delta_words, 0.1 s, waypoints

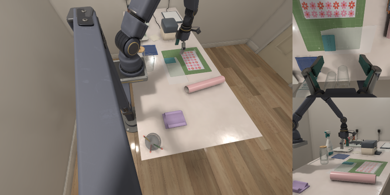R 239 470 647, 0 100 0, 16 0 -99, 96. Camera 637, 0 89 47, 100 0 0

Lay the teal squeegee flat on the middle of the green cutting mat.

R left 12 down 43 away 38 ccw 1
